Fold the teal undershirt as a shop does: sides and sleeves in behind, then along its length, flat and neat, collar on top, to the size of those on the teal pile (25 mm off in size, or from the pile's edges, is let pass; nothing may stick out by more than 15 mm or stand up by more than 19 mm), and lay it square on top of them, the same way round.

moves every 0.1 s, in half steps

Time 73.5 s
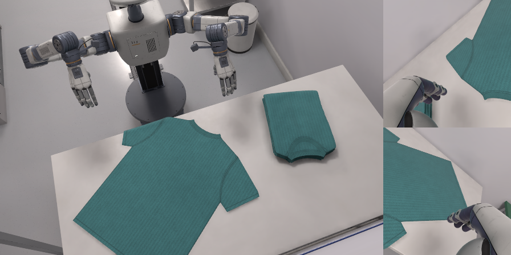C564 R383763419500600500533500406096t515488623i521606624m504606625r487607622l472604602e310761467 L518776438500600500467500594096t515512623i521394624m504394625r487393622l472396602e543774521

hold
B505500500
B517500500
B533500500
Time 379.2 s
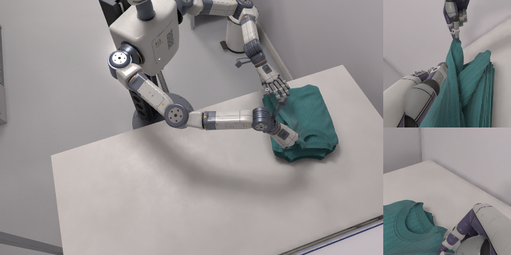C564 R591795383534586537573500432000t515537626i517550625m506545563r490543556l478541551e474767391 L575809446521592468449538577029t555396574i527359600m504347602r482355598l460377585e551785563

R507494504 L427500470504488501500
R506494501 L426502464504488501500
R506496501 L429506454503486503500
R505496503 L432510447503486503500
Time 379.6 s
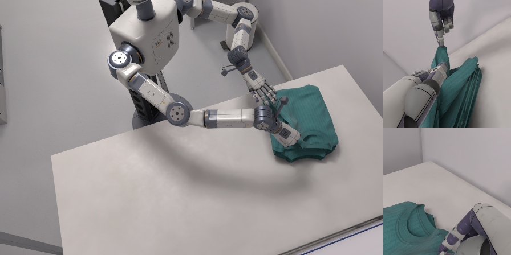C564 R592794383534586537573500432000t515537626i517550625m506545563r490543556l478541551e476766393 L561809439522593471442536573029t555396574i527359600m504347602r482355598l460377585e551792551

R505496503 L438514440502486500500e491524407
R506496501 L449516439502486500500
R508494502 L460520441502488500500
R507494504 L472524444502490500500
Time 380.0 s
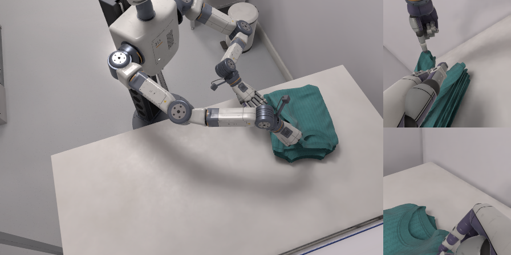C564 R593793384534586537573500432000t515537626i517550625m506545563r490543556l478541551e477765394 L550813424525594475434535566029t555396574i527359600m504347602r482355598l460377585e548797532

R505494503 L481534442502492500500
R505496503 L489542442500492500500
R505496503 L497546444500494500500
R505496503 L502546449500496500500e479510458
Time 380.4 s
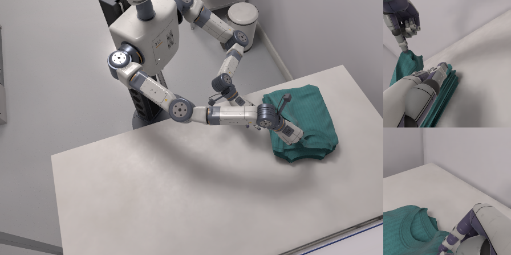C564 R595792385534586537573500432000t515537626i517550625m506545563r490543556l478541551e478764396 L548822412525594478430534563029t555396574i527359600m504347602r482355598l460377585e543801519

L503536462500496500500e485504470
R502498500 L504524474
R502498500498498500500 L503514488
L501506496498500500500
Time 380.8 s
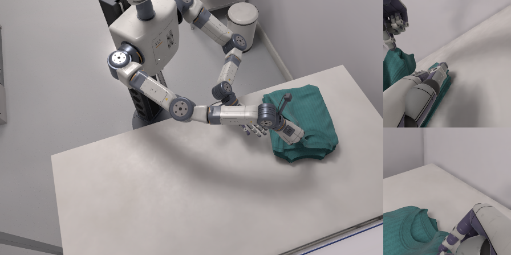C564 R595791385534587536573500432000t515537626i517550625m506545563r490543556l478541551e479763396 L549827407526594478429534562029t555396574i527359600m504347602r482355598l460377585e540802514

R500500502500500500500
hold
hold
hold
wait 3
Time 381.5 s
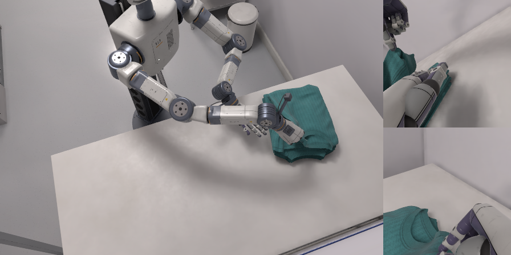C564 R595792385534587537573500432000t515537626i517550625m506545563r490543556l478541551e479763396 L549827407526594477429534562029t555396574i527358599m504347602r482355598l460377585e540802514

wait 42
Li500498497
hold
hold
hold
hold
hold
hold
hold
hold
hold
hold
hold
hold
hold
hold
hold
hold
hold
hold
hold
hold
hold
hold
hold
hold
hold
hold
hold
hold
hold
hold
hold
hold
hold
hold
hold
hold
hold
hold
hold
L503500497
L506500493
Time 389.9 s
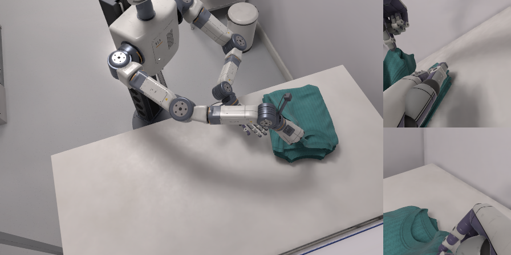C564 R595792385534587536573500432000t516537626i517550625m506545563r490543556l478541551e479763396 L549827407526594477429534562029t555396574i526358600m504347602r482355598l460377585e540802514

L508500492
L508502492499500498500
L508502492
L508504492
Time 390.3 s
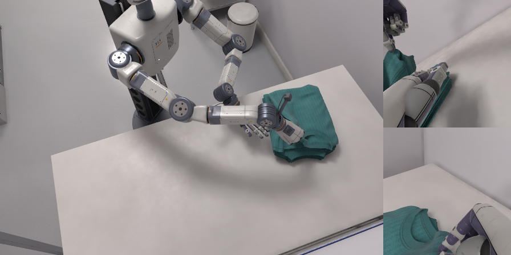C564 R595792385534587536573500432000t516537626i517550625m506545563r490543556l478541551e479763396 L551827405527594477430535561029t555396574i526358600m504347602r482355598l460377585e540802513

L508502492
L508504494
L508502494
L508504494499500498500
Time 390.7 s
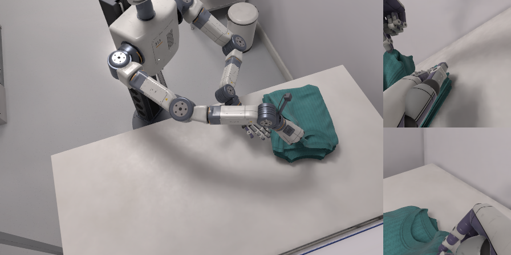C564 R595792385534587536573500432000t516537626i517550625m506545563r490543556l478541551e479763396 L553828404527593477430536561029t555396574i526358599m504347602r482355598l460377585e539801512

L508504494
L508504494
L510502494
L510504494
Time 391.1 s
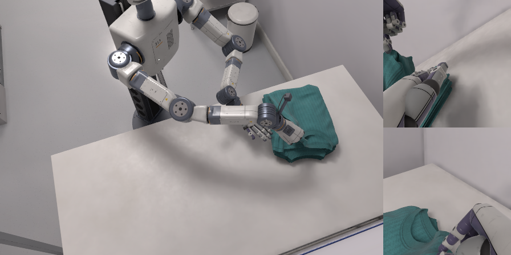C564 R595792385534587536573500432000t516537626i517550625m506545563r490543556l478541551e479763396 L555829402528593476430536561029t555396574i526358599m504347602r482355598l460377585e539801511

L510506494498498500500
L510504494
L509504496
L509504496500500498500
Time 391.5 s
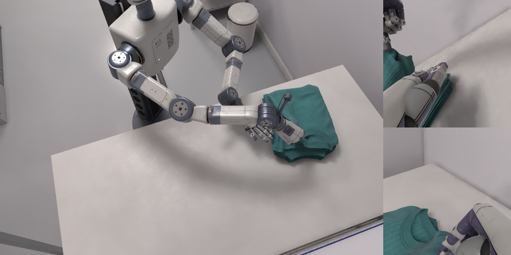C564 R595792385534587536573500432000t516537626i517550625m506545563r490543556l478541551e479763396 L557830401528593476429537560029t555396574i526358599m504347602r482355598l460377585e539801511

L507506496
L507508496
L507508497498500500500
L507508497
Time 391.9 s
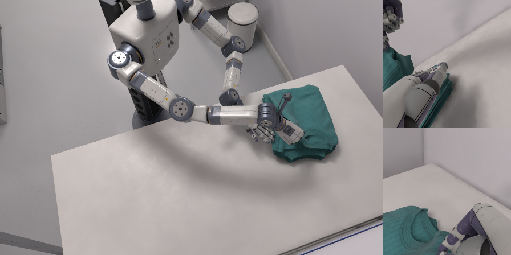C564 R595792385534587536573500432000t516537626i517550625m506545563r490543556l478541551e479763396 L558831400529593475430538560029t555396574i526358599m504347602r482355598l460377585e538802510

L509508498
L509506496
L509506498e504494499
L509506498
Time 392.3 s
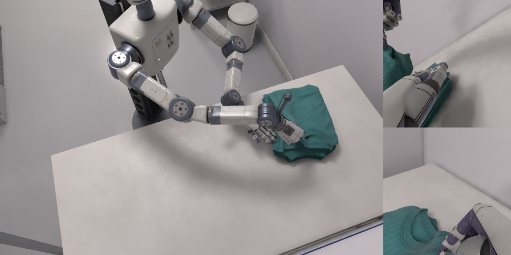C564 R595792385534587537573500432000t516537626i517550625m506545563r490543556l478541551e479763396 L560833400529592475430538560029t555396574i526358599m504347602r482355598l460377585e539801510

L509508498
L509508498499500498500
L511506498
L510504500
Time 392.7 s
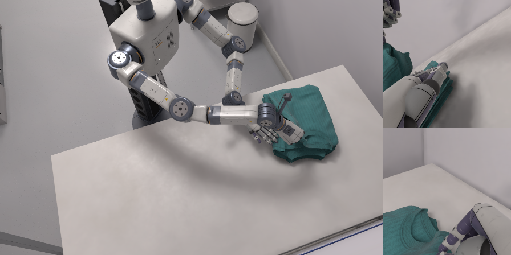C564 R595792385534587536573500432000t516537626i517550625m506545563r490543556l478541551e479763396 L562834399530592475430539560029t555396574i526358599m504347602r482355598l460377585e539801510

L510502500
L512502501
L512502501
L512502501
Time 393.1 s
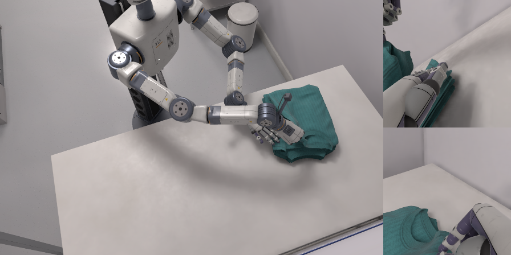C564 R595792385534587536573500432000t516537626i517550625m506545563r490543556l478541551e479763396 L565835400530592475430539560029t555396574i526358599m504347602r482355598l460377585e539801510

L512500501
L512500501
L512502501
L512502503
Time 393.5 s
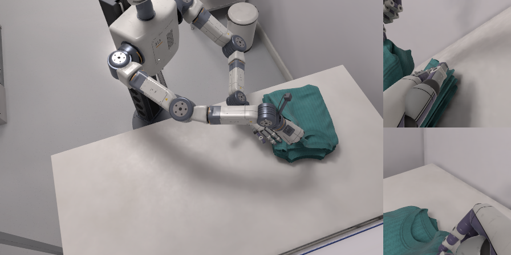C564 R595792385534587536573500432000t516537626i517550625m506545563r490543556l478541551e479763396 L567835400530592475430539560029t555396574i526358599m504347602r482355598l460377585e539801511

L512500503
L512500503
L512500501
L512500501
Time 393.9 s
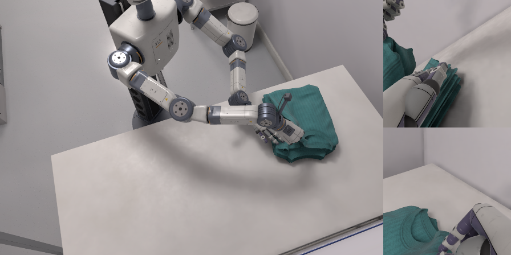C564 R595792385534587536573500432000t516537626i517550625m506545563r490543556l478541551e479763396 L570835400530592475430539560029t555396574i527358599m504347602r482355598l460377585e540800511

L512500501
L512500503
L512500503
L512500501
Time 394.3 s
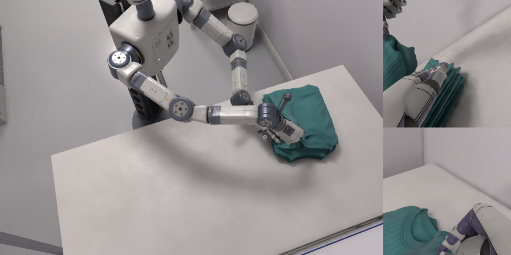C564 R595791385534587536573500432000t516537626i517550625m506545563r490543556l478541551e479763396 L572835401530592475430539560029t555396574i526358599m504347602r482355598l460377585e540800512

L512500501i500499498
L510500500
L510500502i500498497
L512500503i500497497
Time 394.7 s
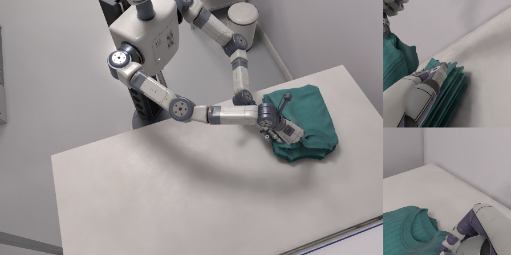C564 R595792385534587536573500432000t516537626i517550625m506545563r490543556l478541551e479763396 L574835401530592475430539560029t555396574i526359600m504347602r482355598l460377585e541799512

L512502503
L512502501i500497497
L512500501i500498498
L510500502
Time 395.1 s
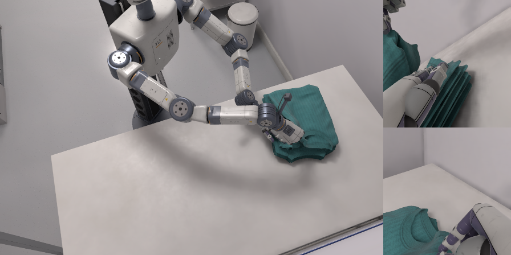C564 R595792385534587537573500432000t516537626i517550625m506545563r490543556l478541551e479763396 L577835401530592475430539560030t555396574i526356596m504347602r482355598l460377585e541799512

L506500501
hold
Li500501500
hold
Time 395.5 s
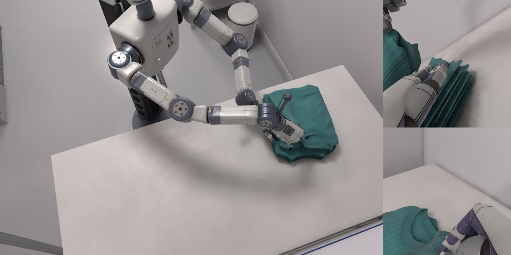C564 R595792385534587536573500432000t516537626i517550625m506545563r490543556l478541551e479763396 L578835402530592475430539560030t555396574i526356596m504347602r482355598l460377585e541799512

Li500501501
hold
hold
hold
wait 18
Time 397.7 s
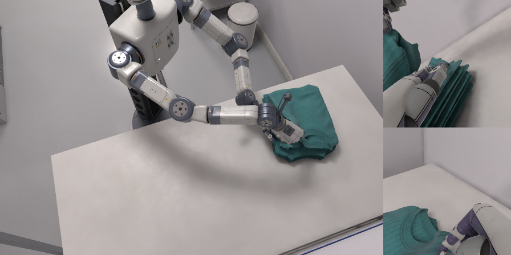C564 R595792385534587536573500432000t516537626i517550625m506545563r490543556l478541551e479763396 L578835402530592475430539560030t555396574i526356597m504347602r482355598l460377585e541799512

L502502500498500500500
L504504499497502497500
L506504499495502495500
L504504499495500495500
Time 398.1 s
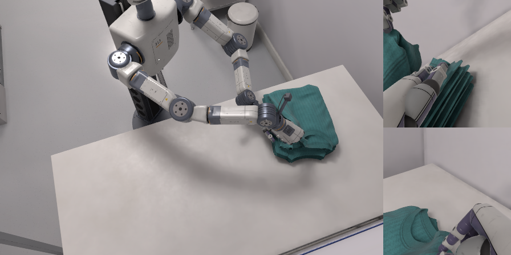C564 R595792385534587536573500432000t516537626i517550625m506545563r490543556l478541551e479763396 L579835401532591472432542560030t555396574i526356597m504347602r482355598l460377585e541800513

L502502500497500497500
hold
hold
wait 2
L500504498
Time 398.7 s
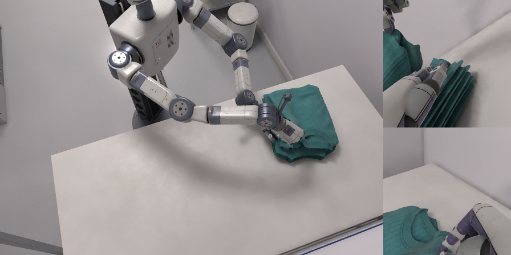C564 R595792385534587537573500432000t516537626i517550625m506545563r490543556l478541551e479763396 L579836401533590471432544559030t555396574i526356597m504347602r482355598l460377585e541800513

L500506498e502496499
L500508500
L502510500
L500512500
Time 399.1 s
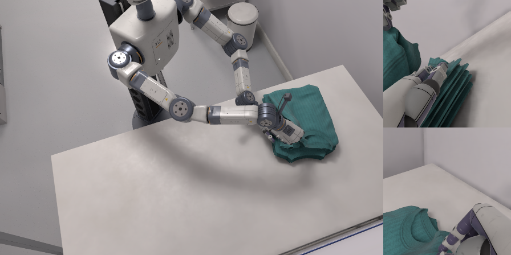C564 R595792385534587536573500432000t516537626i517550625m506545563r490543556l478541551e479764396 L579837401533590471432544559030t555396574i526356596m504347601r482355598l460377585e541800513

L500512500
L500514500
L500516500l500501501
L500518500i500502502m501501502
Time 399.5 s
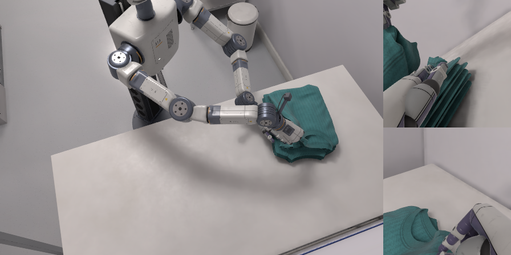C564 R595791385534587536573500432000t516537626i517550625m506545563r490543556l478541551e479763396 L579838401534589470433545559032t555396574i526355594m504345600r482354596l460377584e540801513

L500520500i501503503m501502503r500501501
L500520500i501504504
L500522500i501504505m501504505l500502502
L500524500i501505506r500503503
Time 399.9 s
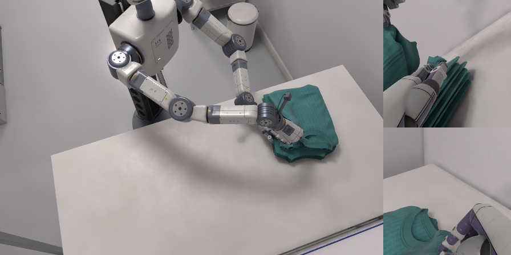C564 R595791385534587536573500432000t516537626i517550625m506545563r490543556l478541551e479763396 L579839401535588469433547558032t555396574i527354593m504344599r482353595l460376583e540802513

Lm501505506r500503504
Li501506507l501503503
Li501507508m501506507r500504505l501503504
Li501507508
Li501507508m501506507r500505505
L500520502i501507508m500507507l500503504
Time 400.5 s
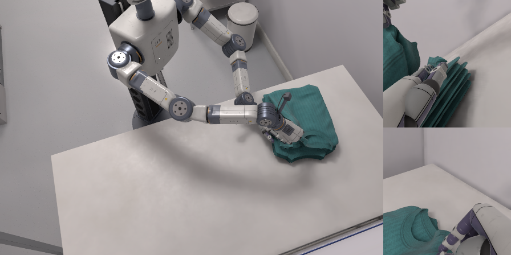C564 R595791385534587536573500432000t516537626i517550625m506545563r490543556l478541551e479764396 L579839401536588469434548558031t555396574i527355595m504345600r482354596l460377585e540802513

L500514502508500508500i501508509
L500508502508500510500r500504505
L498500501507500512500m500506506l500502501
L498492500509500512500l501502501
